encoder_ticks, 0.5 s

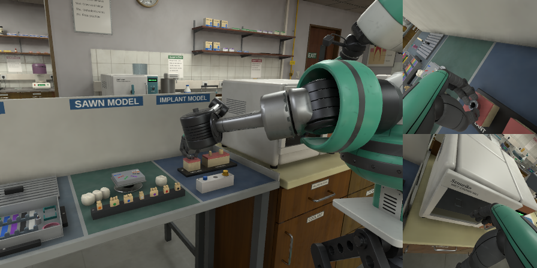R joints 118 35 -76 120 -97 101 -96, 392 -31 333, 0 0 -100, 100 0 0, 96, tips 15 -12 123, 21 106 124, 4 106 125, -13 107 122, -28 104 102. L joints 63 58 -58 88 39 -105 105, 525 444 72, 0 -2 -100, -7 -100 2, 13, tips 16 -32 124, 25 -60 126, 6 -60 125, -10 -40 60, -21 -40 55. Torso joints 277. Base. Camera -468 551 411, 96 -14 -24, -14 -99 2
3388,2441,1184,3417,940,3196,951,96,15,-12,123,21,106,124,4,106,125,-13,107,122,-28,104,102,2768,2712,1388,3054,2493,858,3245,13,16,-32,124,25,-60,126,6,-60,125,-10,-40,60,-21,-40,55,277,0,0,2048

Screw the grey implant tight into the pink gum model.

3386,2443,1182,3418,938,3193,951,96,15,-12,123,21,106,124,4,106,125,-13,107,122,-28,104,102,2709,2901,1379,3196,2582,1235,2836,1,18,-54,116,22,-48,121,5,-49,120,-10,-41,57,-21,-41,51,278,0,0,2048
